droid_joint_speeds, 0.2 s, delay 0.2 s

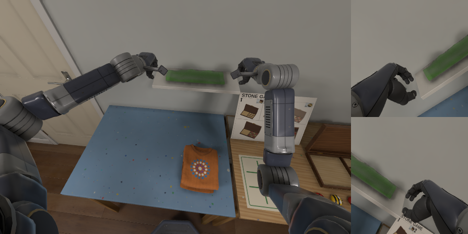R joints 22 45 -19 92 13 -71 5, 660 -255 1258, 43 -1 -90, 90 -2 43, 25, tips 15 27 124, 23 67 125, 6 67 126, -10 40 66, -22 39 60. L joints 35 83 -84 84 34 -51 56, 687 124 1257, 43 -5 -90, -90 12 -43, 25, tips 15 -27 125, 23 -67 126, 7 -67 125, -10 -41 66, -21 -39 59. Torso joints 783. Base. Camera 112 3 1640, 64 2 -77, 4 -100 0

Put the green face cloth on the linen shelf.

[0.02, 0.03, 0.01, 0.24, 0.03, -0.41, 0.04, 0.73, 0.000, 0.000, 0.000, 0.000, 0.000, 0.000, 0.000, 0.000, 0.000, 0.000, 0.000, 0.000, 0.000, 0.000, 0.000, 0.10, 0.14, 0.04, 0.26, 0.23, -0.27, 0.00, 0.74, 0.000, 0.000, 0.000, 0.000, 0.000, 0.000, 0.000, 0.000, 0.000, 0.000, 0.000, 0.000, 0.000, 0.000, 0.000, -0.009, 0.000, 0.000, 0.00]
